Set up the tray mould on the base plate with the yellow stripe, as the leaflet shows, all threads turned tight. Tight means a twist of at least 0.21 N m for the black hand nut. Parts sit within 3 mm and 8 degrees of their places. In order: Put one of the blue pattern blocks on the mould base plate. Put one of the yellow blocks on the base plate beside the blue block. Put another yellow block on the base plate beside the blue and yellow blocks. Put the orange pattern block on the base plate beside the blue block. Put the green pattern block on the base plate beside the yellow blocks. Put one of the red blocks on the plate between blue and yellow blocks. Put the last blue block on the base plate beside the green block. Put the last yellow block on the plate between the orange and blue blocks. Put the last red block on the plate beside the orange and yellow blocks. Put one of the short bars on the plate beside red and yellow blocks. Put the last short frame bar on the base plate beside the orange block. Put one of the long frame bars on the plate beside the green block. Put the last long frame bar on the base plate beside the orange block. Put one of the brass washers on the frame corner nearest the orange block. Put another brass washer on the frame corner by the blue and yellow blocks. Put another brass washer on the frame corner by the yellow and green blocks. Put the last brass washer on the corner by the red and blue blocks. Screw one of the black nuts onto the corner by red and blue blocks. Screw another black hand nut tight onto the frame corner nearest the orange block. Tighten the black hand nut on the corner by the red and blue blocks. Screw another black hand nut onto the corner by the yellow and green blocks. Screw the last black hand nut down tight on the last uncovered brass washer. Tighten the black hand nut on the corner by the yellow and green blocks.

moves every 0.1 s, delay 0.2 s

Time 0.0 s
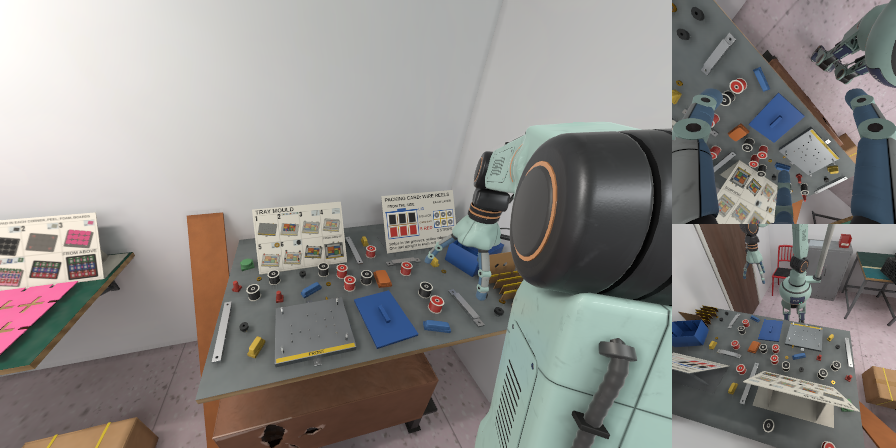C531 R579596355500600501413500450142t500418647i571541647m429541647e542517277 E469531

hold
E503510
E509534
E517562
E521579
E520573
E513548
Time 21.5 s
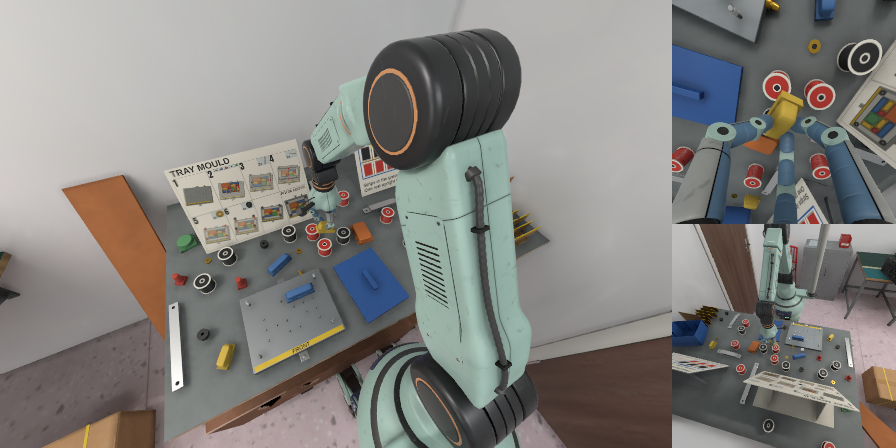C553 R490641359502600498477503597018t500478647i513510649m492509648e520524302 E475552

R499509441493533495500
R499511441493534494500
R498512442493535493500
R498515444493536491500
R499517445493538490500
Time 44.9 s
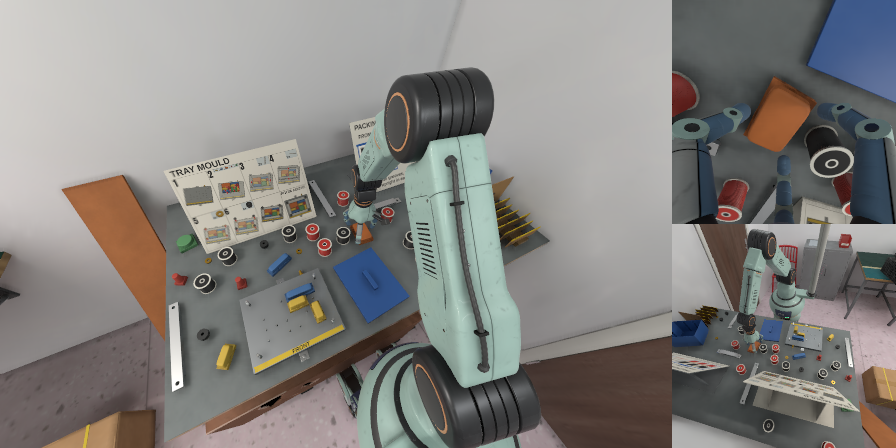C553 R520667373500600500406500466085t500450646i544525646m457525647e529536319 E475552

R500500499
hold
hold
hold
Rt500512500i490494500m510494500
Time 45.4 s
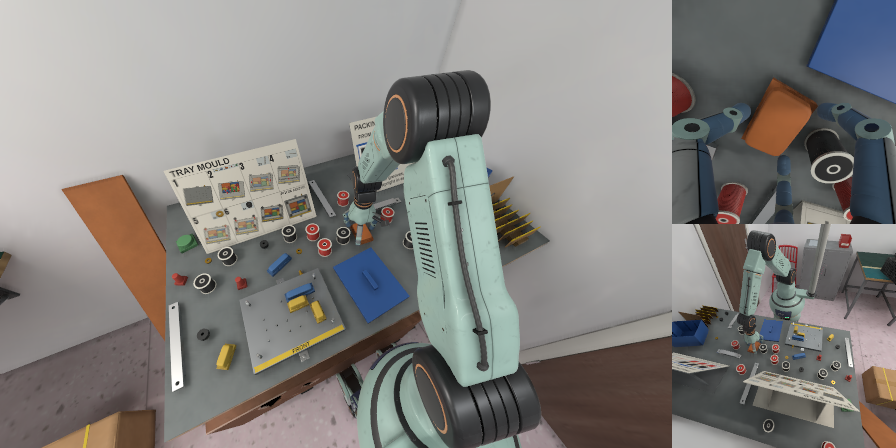C553 R520668373500600500406500465085t500450646i544525646m457525647e528536320 E475552

hold
Rt500501500i498499500m502499500
Rt500502499i497497499m503497499
Rt500507498i493494498m507494498
Rt500509498i489493497m511493497
Rt500509499i491493498
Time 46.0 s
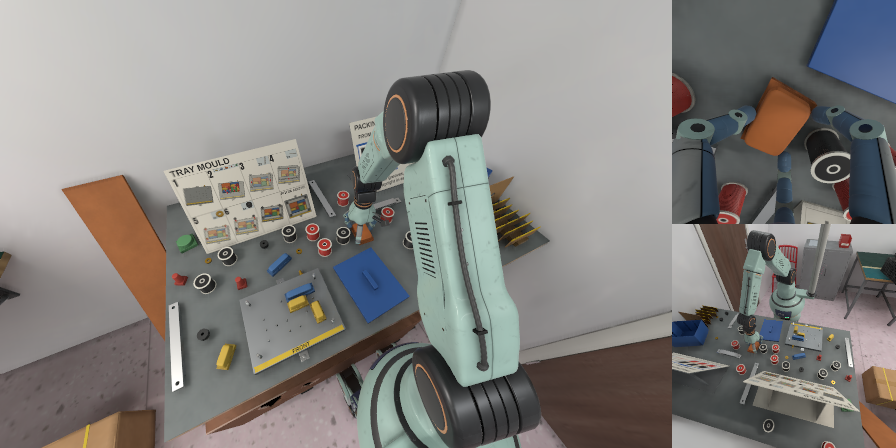C553 R520668373500600500406500465070t500456646i537522646m463522646e528536320 E475552

Rt500513498i491493498m509491498
Rt500513498i491492498m506493499
hold
Rt500512498
R500494500
R500482500i493491498m506492498
R500471500
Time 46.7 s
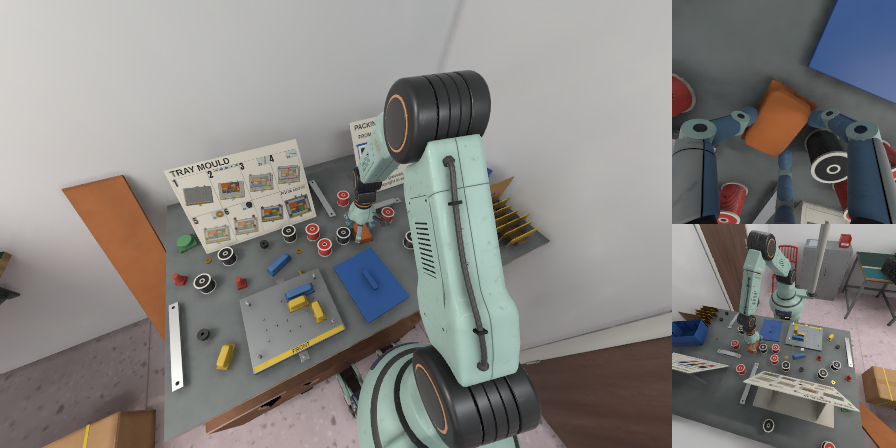C553 R520668373500600500406500465060t500459646i531520645m470519646e528536320 E475552

R499463498500499500500
R493459492500493500500
R484457484500484500500i494490498m505492499
R476459475499478500500
R470466467499476500500
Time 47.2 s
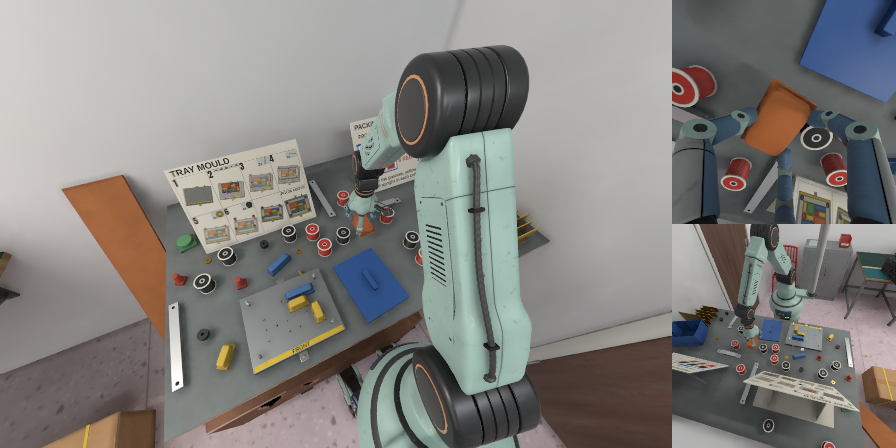C553 R519652371500600501408500461060t500458647i530520646m469519646e530527310 E475552

R466474462499476500500
R464481460499476500500
R464487459499477500500
R461491457499477500500i495490498m504492498
R461495458499477500500
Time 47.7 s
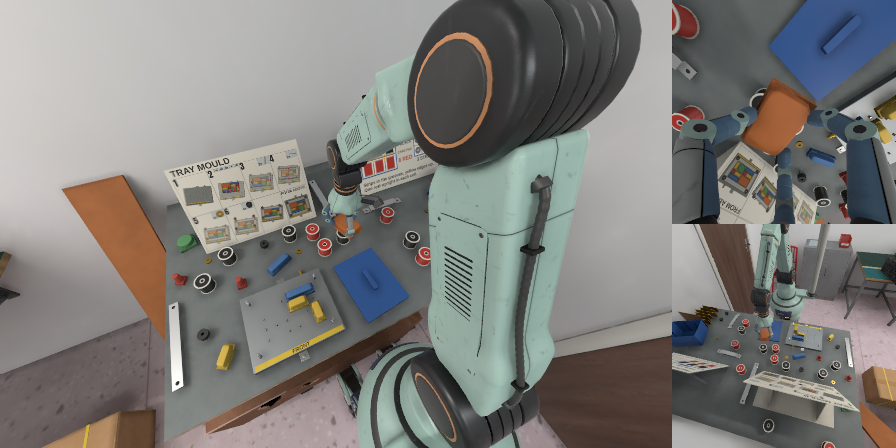C553 R503635354500600501433501426060t500458647i531519646m469519646e527516292 E475552

R461498457499477501500
R461502457499477501500
R461505457499477501500
R461508457499477501500
R462512459499477501500m502492498
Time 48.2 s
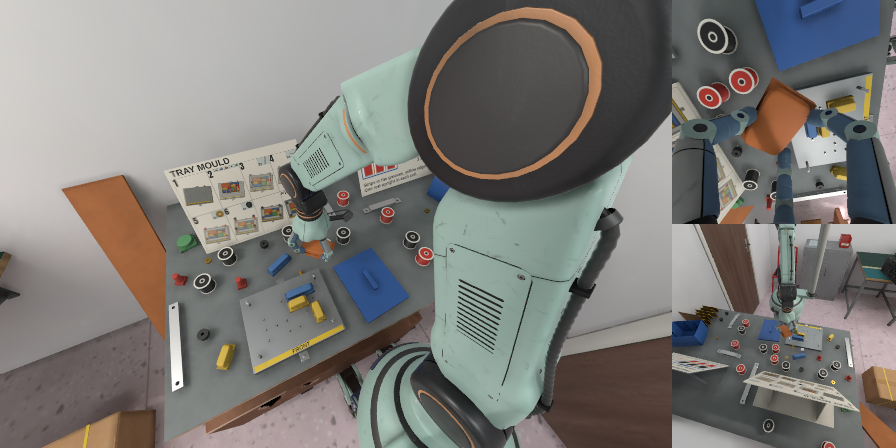C553 R483632333501600501467501406060t500458647i531519646m469518646e524512281 E475552

R463517459499476500500
R464522461500476500500
R468527465499476501500
R474531472499477501500
R482530481499482501500
